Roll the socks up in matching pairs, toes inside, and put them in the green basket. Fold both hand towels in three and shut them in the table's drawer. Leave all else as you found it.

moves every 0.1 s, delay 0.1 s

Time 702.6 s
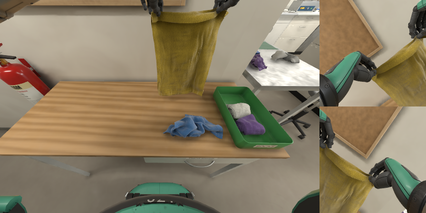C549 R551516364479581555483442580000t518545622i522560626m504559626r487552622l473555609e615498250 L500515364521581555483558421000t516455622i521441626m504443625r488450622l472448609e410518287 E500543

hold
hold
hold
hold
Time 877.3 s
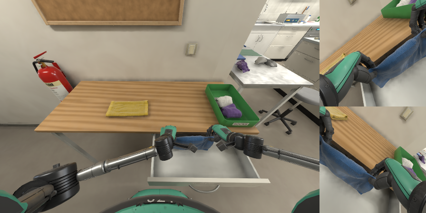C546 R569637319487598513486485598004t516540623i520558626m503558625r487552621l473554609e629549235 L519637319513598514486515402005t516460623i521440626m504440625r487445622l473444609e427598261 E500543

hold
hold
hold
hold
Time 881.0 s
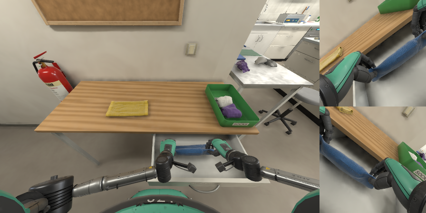C546 R569651307486598516487482597004t516540623i520558626m503558625r487552622l473554609e628553232 L519651307514598516487518403005t516460623i520439626m504440625r488446622l473445609e425601253 E500543

R500512486496500500500i500486495 L500511487496500501500t502480492
R500512487496500500500 L500512487496500501500
R500512488496500499500 L500512487496500500500m500507497r500501500
R500512489497500499500 L500512488497500500500i500515494
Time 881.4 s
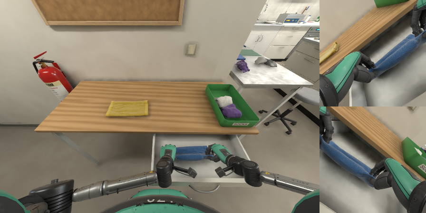C546 R569656301487599510487488598004t516539624i521558626m504558625r487551622l473554609e628554232 L519656301513599510486512402005t516460624i520440626m504440625r488446622l473445609e426602251 E500543

R500513488497500499500 L500513489497500501500
R500514489497500500500 L500514489497500501500l500501500
R500514490497500500500 L500514490498500500500
R500514491t501521491 L500514492498500500500
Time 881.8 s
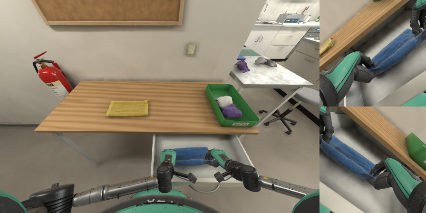C546 R569662296488599506487492599004t516539624i521558626m504558625r487551622l473554609e627557231 L519662296512599506486507401005t516460624i521440626m503440625r488447622l473445609e426603249 E500543

R500512492499500500500 L500512493e501501499
R500510494499500500500 L500509494499500500500e501500500
R500507497 L499507496
R500503498499500500500
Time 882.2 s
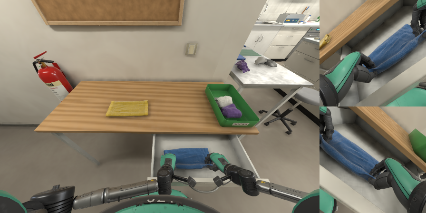C546 R569667293488599504487494599004t516539624i521557626m504558625r487551622l473554609e626560230 L519667293512599504486506401005t516460624i521440626m503440625r488447622l473446609e427604248 E500543

hold
Li499515495
hold
Rt501519492i499487495 L500500500t501480492
R500500500499500499500t501516494i499489496m501494498 L500500500499500500500t501482493i499514495m501506498
R500500499498500499500t500514494i499490496m501495498 L500500499498500500500
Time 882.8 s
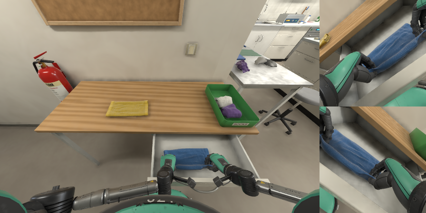C546 R569668293488599504487495599004t516539624i521557626m504558625r487551622l473554609e626561230 L518668293512599504486506401005t516461624i521440626m503440625r488447622l473446609e427604247 E500543

R500500498498500500500t500510496i500492497m500496498r500501500l499501500 L500500499497500501500t500487495i500511496m501505498r500499499l500498500
R500499498497500500500t499502499i500498499m500499499r500506500l499505500 L500500498497500501500t500498498i500505498m500502499r500495500l500494500
R500499498496500499500t499496501i500503500m500502500r500509500l500506500 L499499497497500501500t499505500i500500499m500499500r500493500l500494500
R501499498496500499500t498496501m500502500l500507500 L499499497496500500500t499505501l500494500
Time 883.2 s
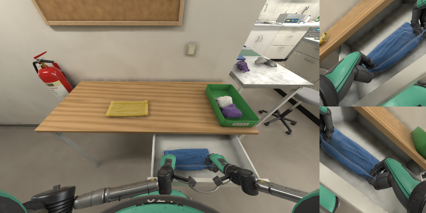C546 R569668292488599500487498599006t516538624i521558626m504558625r487553622l472555609e626560231 L519668292511599500486502401007t516462624i521440626m504440625r488445622l473443609e427604248 E500543

R501499497497500499500t499493500i500505500m500505500r500507500l500507500 L499499497496500500500t499506501i500497500m500496500r500494500l500494500
R501500496497500500500t499496500i500502500m500503500r500502500l500504500 L499499497496500501500t499505500r500496500
R501499497496500500500t500495500i500504500m500504500r500504500l500505500 L499499497496500501500t499506500i500495500m500497500r500496500l500496500
R500499498495500499500t500498500i500502500m500502500 L500499497496500501500t500502500i500498500
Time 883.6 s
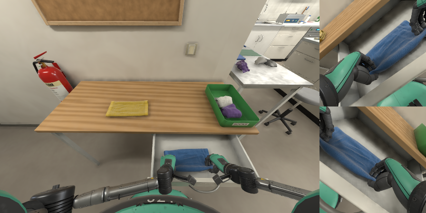C546 R569668290489599495487503599017t515531625i521562626m504563625r487562622l473564609e626559232 L518668291511599495486496401017t515470625i521438626m504437625r488437622l473436609e427604248 E500543

R500499497494500499500 L500499497494500501500
R500499497494500499500 L499499497493500501500l500499500
R501498497493500499500 L499499497493500501500
R501498496493500499500 L500498497493500501500
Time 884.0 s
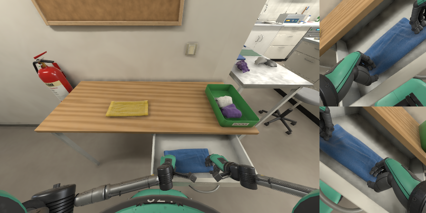C546 R570667289491599487487512598021t515529624i521564626m504565625r487565622l473567609e626558233 L518667289509599486486488402021t515472625i521435626m504436625r488435622l472433609e428604249 E500543

R501498497494500499500 L500498496493500501500
R500499497494500499500 L500498496494500501500
R500499497495500499500 L499499497495500501500
R500498498497500500500
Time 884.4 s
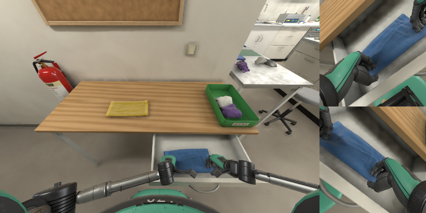C546 R570667287492597477487522597021t515529624i521564626m504565625r487565622l473567609e627557234 L518667287508597477487478403021t515472625i521435626m504436625r488435622l472433609e428604250 E500543

R500499499498500500500 L500499499499500500500
hold
hold
hold
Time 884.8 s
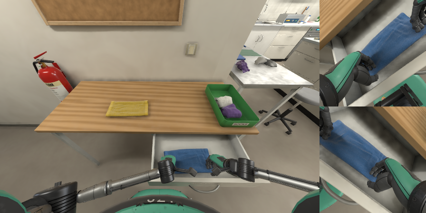C546 R570666286493596474487525596021t515529624i521564626m504565625r487565622l473567609e627557235 L518666286508596474487475404021t515472625i521435626m504436625r488435622l472433609e429604250 E500543

hold
hold
hold
L500501500
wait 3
R500490503501500500500 L500489502
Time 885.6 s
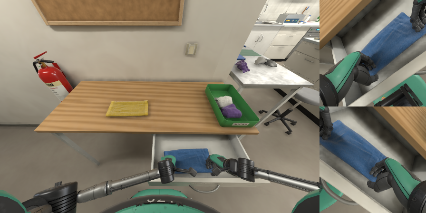C546 R570666286493596474487525596021t515529624i521564626m504565625r487565622l473567609e627557235 L518667286508596474487475404021t515472625i521435626m504436625r488435622l472433609e429604250 E500543

R500479507502500500500t500499500i500501500m500501500r500501500l500501500 L500478506501500500500i500499500m500499500r500499500l500499500e496497508
R499469513504500501500 L498468512503501499500
R496463517505500501500t500498500i500502500m500502500r500502500l500502500 L496463517505501499500t500501500i500498500m500498500r500498500l500498500
R491461521505500501500 L492461522505500499500t500502500m500498500
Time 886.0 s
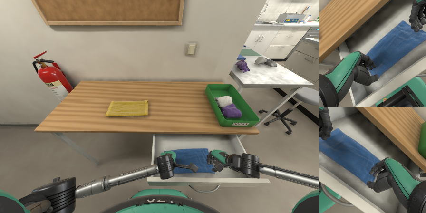C546 R569656290492597478486521597022t515528624i521565626m504566625r487566622l473568609e628552234 L517656290508597477486478403022t515472625i521435626m504435625r488434622l472432609e427602252 E500543

R487463524506500501500t500498500i500502500m500502500r500502500l500502500 L487464524505500499500r500498500
R483468524506500501500t500498500i500502500m500502500l500502500 L483468524506500500500t500502500i500498500m500498500r500498500l500498500
R478473524506500501500t500498500i500502500r501502500 L479473524506500500500e481488509
R472476524506500501500t500498500i500502500m500502500r501502500l500502500 L473476524506500499500t500502500i500497500m500498500r500498500l500497500e475486507
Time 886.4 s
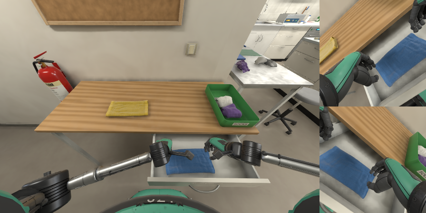C546 R563641301491599486486512598027t515526624i521568626m504568625r487568622l473570609e629548235 L511641300509599486486487402027t515474625i521432626m504432625r488432622l472430609e422599256 E500543

R468479524506500501500t500498500i500502500m500502500r500502500l500502500 L468479524506500499500i500499500l500499500e470484502
R464481524506500501500t500497500i500502500m500502500r500502500l500502500 L464482523506500499500t500503500i500498500m500497500r500497500l500498500
R462484523506500501500i500502500m500502500r500502500l500502500 L462484523506500499500t500502500m500499500r500499500
R462488523505500501500i500502500m500502500r500502500l500502500e483531524 L462487523505500499500t500503500i500497500m500498500r500498500l500497500
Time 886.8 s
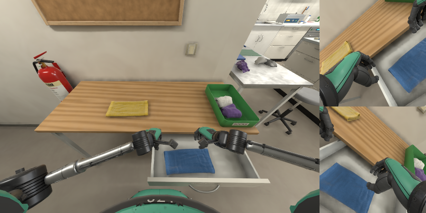C546 R549633311489599495486503599032t515523624i521570626m504570625r488571622l473573609e626557240 L497633311511599495485496401031t515476625i521430626m504430626r488429622l472428609e410592258 E500543

R463490523504500501500t500498500i500502500m500502500r500502500l500502500e480529526 L463490523504500499500t500501500i500499500l500498500
R462491523504500500500r500502500e477529526 L463492524503500500500t500502500i500498500m500498500r500498500l500498500
R462492523504500500500t501498500i500502500m500502500r500502500l500502500 L462492524503500500500
R462492523503500500500 L461493523503499499500t501502500i500498500m500498500r500498500l500498500
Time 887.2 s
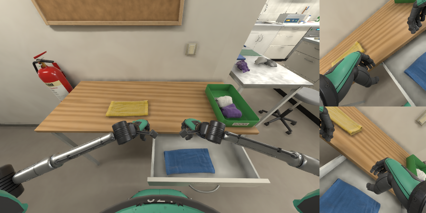C546 R533628321489599501486497599036t514521624i521572626m504573625r488573622l473575609e617570251 L481628321511599501485502401035t514478625i521428626m504428626r488427622l472425609e398584255 E500543

R461493522503500501500t500498500i500502500m500502500r500502500l500502500 L460494522503499499500
R460494522504500501500r500501500 L460494522503500500500t500502500i500498500m500498500r500498500l500498500
R461495522504500500500t500498500i500502500m500502500r500502500l499502500 L460494523503500500500
R461495523503500500500i500501500r500501500e465512525 L461496523503500499500t500502500m500498500r500498500
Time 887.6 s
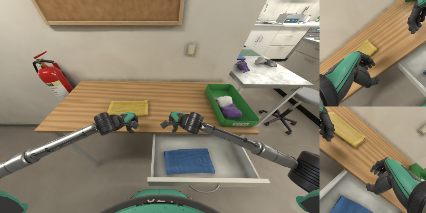C546 R516626331488599506486493599040t515519624i521575626m504575625r488575622l473577609e604580262 L464625331512599505485507401039t515480625i521426626m504426626r488425622l472423609e388574251 E500543

R461496523503500501500t500498500i500501500r500502500e465508524 L461497523503500499500i500499500l500499500
R462497524504500501500r500501500l500501500e464507522 L462498524503500500500t500502500i500499500l500498500
R463499524t500498500i500501500m500501500r500501500l500501500e463505520 L463499524503500500500i500498500m500499500r500499500
R463500524503500500500t500499500e462503519 L464499523
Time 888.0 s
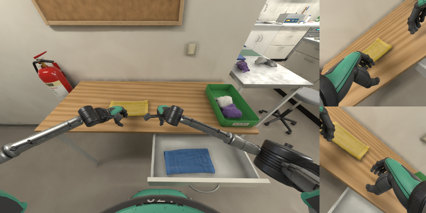C546 R499624342487599510486489598044t515518624i521576626m504576625r488577622l472579609e588584273 L447624342513599509485511402043t515482625i521424626m504424626r488424622l472421609e383567249 E500543

R463500525t500499500i500502500m500501500r500501500l500501500e461500517 L464499524502499500500t500502500m500498500r500498500l500499500
R464501526502500500500t500499500i500501500e460498516 L465501524502499500500i500499500
R465501527i500501500m500501500r500501500l500501500e460495515 L466502524502500500500l500499500
R467502524502500501500t500499500r500501500l500501500e462493512 L469503522
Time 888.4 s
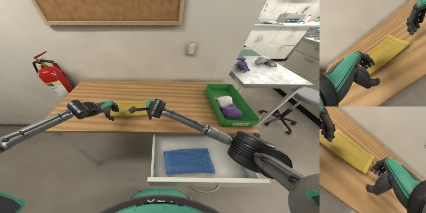C546 R483624353488599512486486598046t515517624i521577626m504577625r488578622l472580609e571585281 L432624352513598512486513402046t515484625i521423626m504422626r488422622l472420609e382563249 E500543

R471502522502500501500i500501500l500501500e466492509 L473502520502500501500i500499500
R478502518502501500500 L479501516
R485502512 L485502511
R493501506 L492500506
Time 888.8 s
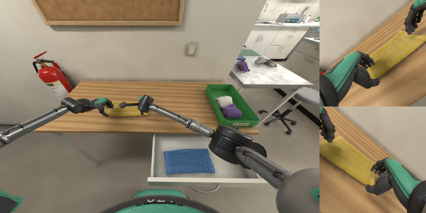C546 R472626361488598514486485598047t515516624i521578626m504578625r487578622l472580609e556581285 L421626360513598513485515402047t515484625i521422626m504422626r488422622l472420609e383563252 E500543

R499500502501500501500
hold
hold
hold
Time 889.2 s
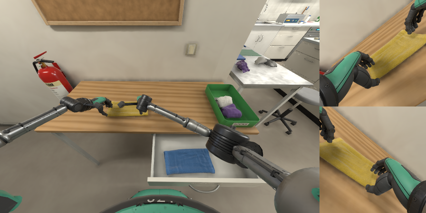C546 R471626363487598515487484598047t515516624i521578626m504578625r487578622l472580609e553581285 L420626361512598514485515402047t515484625i521422626m504422626r488422622l472420609e383563253 E500543

hold
R500504500501500500500 L500504500502500499500
R501508500503499500500i500499500l500499500 L501508500504500499500i500501500
R501513500505499500500 L501513500505499499500
R501515500506500501500t500501500m500499500r500499500l500499500 L500515501506499499500t500498500m500501500r500501500l501501500
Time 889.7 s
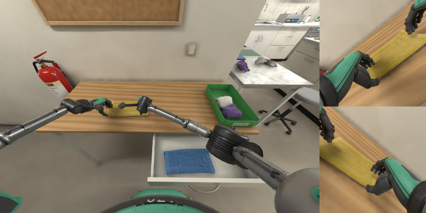C546 R471627363487598516486482597047t515516624i521578626m504578625r487578622l472580609e553582285 L420627361513598516486518403047t515484625i521422626m504422626r488422622l472420609e383564252 E500543

R500516500505500501500i500499500 L500517500505500499500t500499500i500501500
R500516500l500499500 L500516500503500500500t500499500l500501500
R500512500501500500500r500499500 L500512500502500500500m500501500
R500508500 L500508500
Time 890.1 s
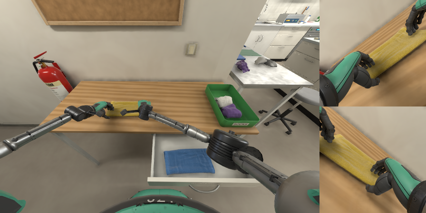C546 R471634363486596523486475596046t515517624i521577626m504577625r488578622l473579609e553585282 L420634362514596523487525404045t515483625i521423626m504423626r488423622l473421609e384568251 E500543

hold
hold
hold
hold
R500500500 L500500500
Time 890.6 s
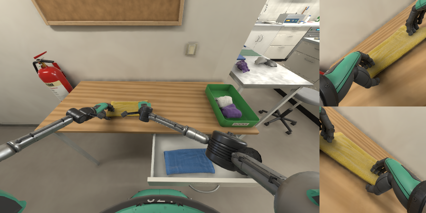C546 R471636363486596523486475596045t515517624i521577626m504577625r488577622l473579609e553585282 L420636362514596524486526404045t515483625i521423626m504424626r488423622l472421609e385569251 E500543

R500501500 L500501500
hold
R500502500 L501502500
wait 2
Rt501500500
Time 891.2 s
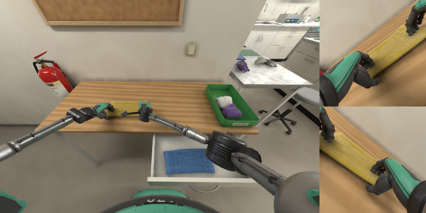C546 R471637363486596523486475596045t515517624i521577626m504577625r488577622l473579609e552585282 L420637362514596524486526404044t514483625i521423626m504424626r488423622l472421609e385569252 E500543

hold
R500501501501500500500t501502500i500498500m500499500r500495500l500495500 Lt501497500i500502500m500501500r500506500l500505500
R500501502502500500500t501508499i500495499m500497499r500494500l500494500 L500501501501500500500t501492499i500504499m500503499r500507500l500506500
R500502502502500501500t501514498i500492499m500496499r500495500l500495500 L500501502502500500500t501486498i500507499m500504499l500505500
R499501502502500501500t501520496i499489498m501494499r500497500l500497500 L500501502503500499500t502481495i500511498m500507498r500504500l500504500
R500500501503500500500t501519495i499489498m501493499r500496500l500497500 L500501501503500499500t501486496r500503500l500503500
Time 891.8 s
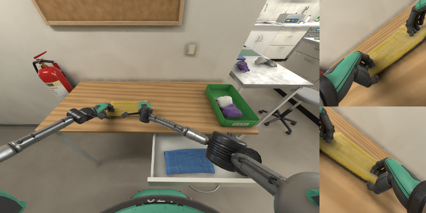C546 R471637364486596525486473595030t516528623i521570625m504574625r488571622l473573609e552586281 L420637362514596525487527405029t515472623i521429625m504427625r488429622l472427609e385569251 E500543

R500500501503500500500i500491498m500493499r500495500l500495500 L500501501503500500500t501490498i500507499m500506500r500504500l500504500
R500501501503500500500t500506498i500494499m500494499r500494500l500494500 L501501502503500500500t500494499i500505499m501505500r500504500l500504500
R500501501503500501500t500499501i500497500m500497500r500495500l500495500 L501501502503500499500t500497500r500504500l501504500
R500501501504500501500i500497500m500498500r500496500l500496500 L501502501504500499500t500497500i500505500m500504500r500505500l501505500
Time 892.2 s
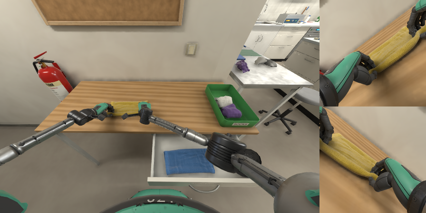C546 R471637365486594529486469594009t517540620i521563624m504566624r488565622l473567609e552586281 L420637363515594530487532406010t517460620i521437624m504434624r488434622l472432609e386571251 E500543

R500501502504500501500t499498502r500497500l500497500 L501502501504500500500t499501501i500502500
R500501501504500500500t500501500i500496499m500498500r500497500 L501501501504500500500t499498500i500503500m500503500r500504499l500503500
R500501501504500500500t500502500l500498500 L500501502504500499500t499500500l500503500
R500502501505500501500t500507498i500495499m500497500r500498500l500498500 L500502502505500499500t500498500i500503500m500502500r500503500
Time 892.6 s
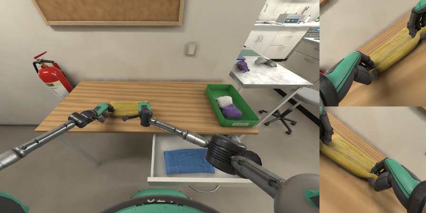C546 R470637366485592535487463592010t516538621i521561624m504564624r488562622l473563609e552587280 L421637364516592535487538408008t517461622i521439624m504437624r488438622l473437609e387573249 E500543

R500502502505500501500m500497500 L500502501505500499500m500502500
R500501501506500501500t501511496i500492498m500496499r500498500 L500501501506500499500t500492497i500506498m500503499r500502500l500501500
R500501501506500501500t501511496i499491498m500496499l500499500 L501501502506500499500t500490497i499507498m500504499r500502500l500502500
R500501501507500501500t501512496i499490497m500496499r500498500l500498500 L501501501507500499500t500487496i499509498m500505499r500502500
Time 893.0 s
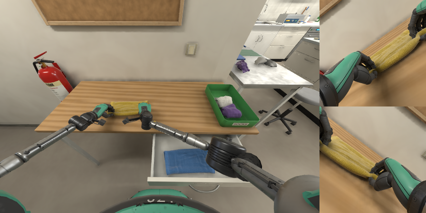C546 R470637366483589543488455588006t517540621i521561624m504562624r488560622l473562609e553589279 L420638365517589543487545412006t517460622i521440624m504439624r488441622l473439609e388577247 E500543

R500501501508500501500m500496499 L501501501508500499500t500487495i499509497
R500502501507500501500t501513495i500489497m500496499r500498500l500498500 L500501501507500499500t501486495i500510497m500506499r500503500l500502500
Rt501513495m500496499 L500501501t501486494i500511496m500506498
R500500500m500495499r500498500l500498500 L500501501l500502500
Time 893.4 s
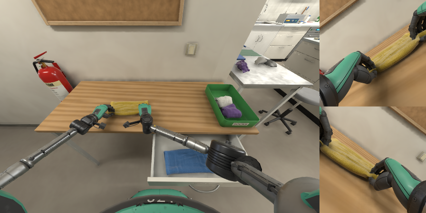C546 R470638367482584552488446583005t517541622i521561625m504560624r488557622l473559609e552590277 L421637365518584551488554417004t517459622i521440625m504440625r487443622l473441609e391582244 E500543

R500500500t501514495i499488496 Lt501486494i500512496r500502499
R500501501 L500501501
Rt501515494m500495498r500498499l500499500 Li499512496m501506498
R500501501i500487496 Lt500485494r500502500l500501500
hold
Rl500499500 L500502501m500506497
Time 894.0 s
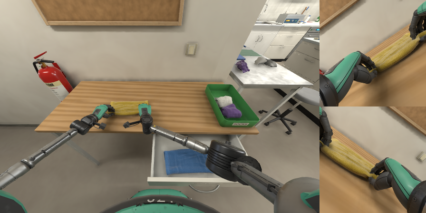C546 R470638367482584552488446583004t517541622i521560625m504559625r487556622l473557609e552590277 L421638366518584552488554417003t517459622i521440625m504440625r487444622l472443609e392582244 E500543

Rm501495498r500498500 Li500513496m500507497r500502499
hold
Rt501516494 L500501500
Ri499487495 Lr500502500l500501500
Rm500494498 L500502501t500484493
Ri499486495l499499500
hold
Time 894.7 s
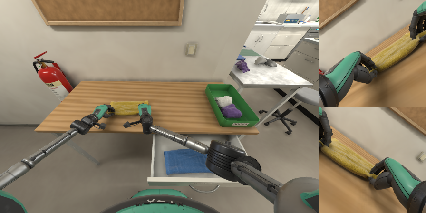C546 R470637367482584552488446583004t517541622i521560626m504559625r487555622l473556609e552590277 L421638366518584552488554417003t517459622i522440625m504441625r487445622l472445609e392582244 E500543

Rr500498500l500499500 L500502500
R499502501
hold
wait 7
R500497500497500500500 L500497500497500500500
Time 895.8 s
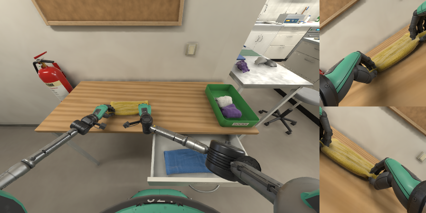C546 R470638367482584552488446583004t517541622i522560626m504559625r487555622l473555609e552590277 L421638366518584552488554417003t517459622i522440625m504441625r487445622l472445609e392582244 E500543

R500492499494500499500 L500493499494500500500
R500487499491500499500 L499487498491500500500
R501482498490500499500 L499482498489500501500
R501479497489500499500t501517493 L499480497488500502500
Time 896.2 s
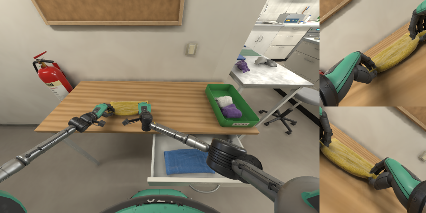C546 R470635366483588545488453587004t517541623i522560626m504558625r487554622l473555609e553589278 L421635365518588545488547413003t517459622i522441625m504441625r487445622l472445609e388577245 E500543

R501479497488500499500 L500480496488500501500
R501479497488500499500 L500480497488500501500
R501479497488500499500 L501480497488500502500
R502479497488500498500i499486495m500495498 L502479497488500502500
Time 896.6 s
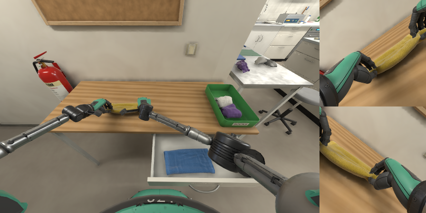C546 R471627364484594529487469594004t517540623i522560625m504558625r487554622l473555609e555586282 L421627363516594529487531406003t517459622i522441625m504441625r487445622l472445609e383566250 E500543

R502479496488500498500 L503478497488500502500r501502499
R504477495489500498500m500495498r500499499e501487511 L505477496488500502500
R506475493489500498500l500499500e502487511 L507475495489500502500
R510474492488500499500r500499500e504488509 L510475494489500502500t501483493
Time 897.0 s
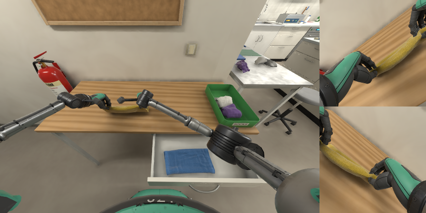C546 R472618362487598512486486598004t517540623i522559625m504557624r487553622l473555609e555581286 L422618361513598512487514402003t517459622i522441625m504441625r488446622l472445609e382561253 E500543

R513476490488500499500 L514476493488500501500
R516483490490500499500 L516483492490500501500i499512496m501507498
R518491490492500499500 L518490491493500501500
R522496489495500499500t501519492 L522495490495500501500t501482493l500501500
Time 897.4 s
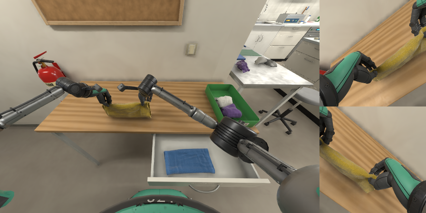C546 R477608357489599496486502599004t517539623i522559625m504557624r487552622l473554609e557577288 L427609357511599496487498401003t517460623i522442625m504442625r488447622l472445609e383559257 E500543

R526497488497500499500 L525497489497501501500i499512495
R529498488497500499500 L529498488498501500500t501481492
R531498489m501495498 L532498488497500500500m500507497r500501500l500501500
R534499489498500500500 L535499488
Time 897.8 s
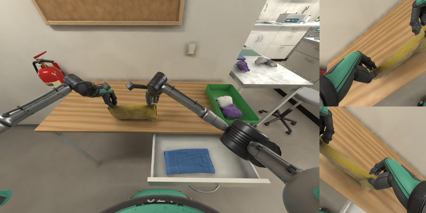C546 R488607352490599490486508599004t517539623i522559625m504557624r487552622l473554609e566579286 L438607352510599491486492401003t517460623i522442625m505442626r488447622l472446609e385560260 E500543

R536499488497500500500 L536499488498500501500
R537499487 L537499487498500500500
R536499487498500499500 L537498487498500500500
R535499487497500499500e530497487 L535499487498500500500
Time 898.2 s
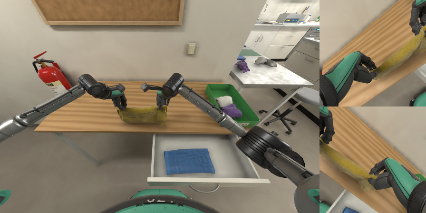C546 R503606346490599488486511598004t517539623i522559625m505557624r487552622l473554609e579581281 L453607347510599487487489402003t517460623i522442625m504442626r488447622l472446609e389564264 E500543

R534499487 L534499487498500500500
R533499487498500500500 L533500486
R532500486 L532500485499501501500
R531501485 L531500484
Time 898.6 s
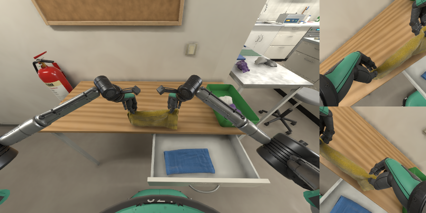C546 R518606341490598485486513598004t517539623i522559625m505557624r487552622l473554609e592580274 L468607341510598485487486402003t517460623i522442625m504442626r488448622l472446609e395568269 E500543

R531501484499500499500 L531501483499500500500e513505511
R531501483 L531502483
R531502483 L531502483
R531502484499500500500 L531502484
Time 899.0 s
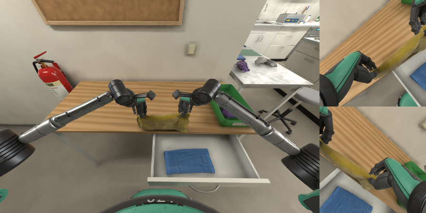C546 R532607334491598484486514598004t517539623i522559625m505557624r487552622l473554609e604578265 L481607334509598484487485402003t517460623i522442625m504442626r488448622l472446609e401571274 E500543

R531503484 L530502484
R530503485 L530503484499500500500
R529504486 L529504486
R529506487500500500500 L529507487501500500500
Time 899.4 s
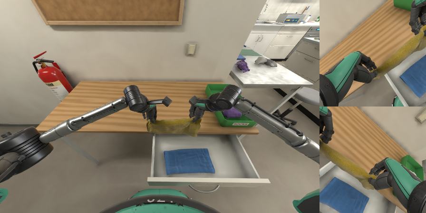C546 R545608327491598484486515598004t517539623i522559625m505557624r487552622l473554609e615572254 L495608327510598483487485402003t517460623i522442625m504442626r488448622l472446609e409575278 E500543

R529509488502500500500 L528509488502500500500
R529515488503500500500 L528515488504501500500
R528520489504500501500 L527520488505501499500e517510500
R524522492506500501500 L523522491506500499500e513510498
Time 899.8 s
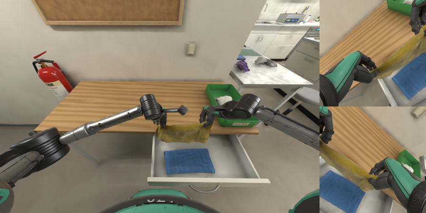C546 R557613322491599486486512598004t517539623i522559625m505557624r487552622l473554609e624561242 L507613322509599486487488402003t517460623i522442625m504442626r488448622l472446609e418579280 E500543

R519522495508500501500 L518522495508500499500e510510496
R515521497509500501500 L514522497509500498500e506510494
R512520498510500501500 L511521498510500498500
R509518498511500501500 L508518499511500498500
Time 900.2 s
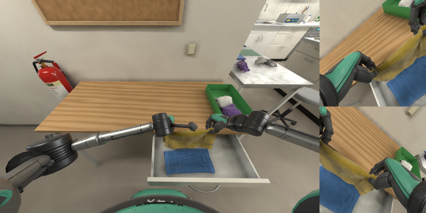C546 R566622320489599497486501599003t517540623i522559625m505557624r487552622l473554609e628550235 L516622320511599497486499401003t517460623i522442625m504442626r488447622l472446609e423584278 E500543

R506516499510499501500i498486495 L506516499510500498500
R503513500507499501500 L503513500508500499500
R501510500505500501500 L501509501505500499500
L500504501503500499500
